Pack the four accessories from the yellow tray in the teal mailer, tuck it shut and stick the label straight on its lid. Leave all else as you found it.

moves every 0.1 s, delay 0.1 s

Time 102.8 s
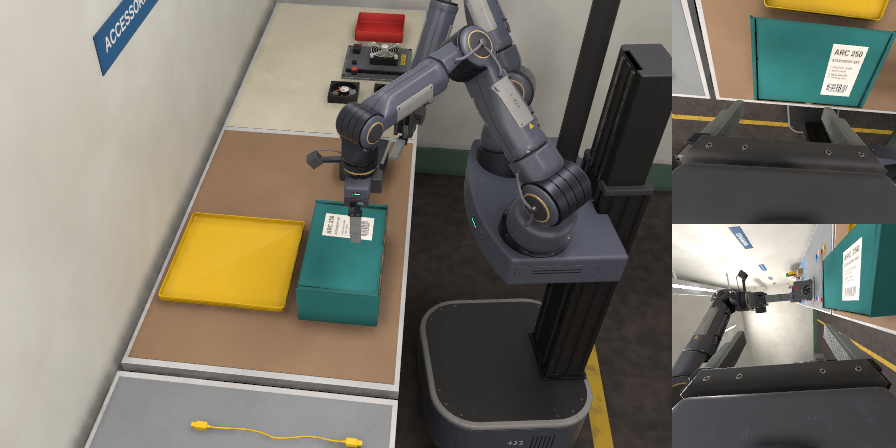C542 R530737582466500406500600500110e571666665 L508741515501600500513500599109e563677570

hold
L501500500
L501500500
done
